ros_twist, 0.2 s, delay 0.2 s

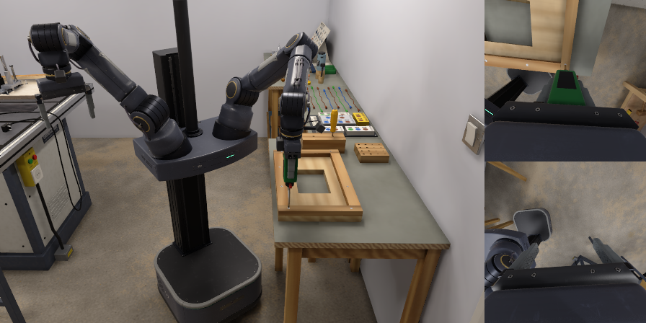R 207 -485 401, 0 0 -100, 0 -100 0, 110. L 531 66 194, 0 0 -100, 83 -56 0, 42. Base. Camera 1305 -619 810, -73 47 -49, 56 83 -2

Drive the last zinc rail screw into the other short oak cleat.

right_twist: {linear: {x: -0.002, y: -0.001, z: 0.000}, angular: {x: 0.00, y: 0.00, z: 0.00}}
right_gripper: {position: 0.110}
left_twist: {linear: {x: -0.088, y: 0.113, z: 0.085}, angular: {x: 0.00, y: 0.00, z: 0.00}}
left_gripper: {position: 0.032}
cmd_vel: {linear: {x: 0.000, y: 0.000}, angular: {z: 0.00}}
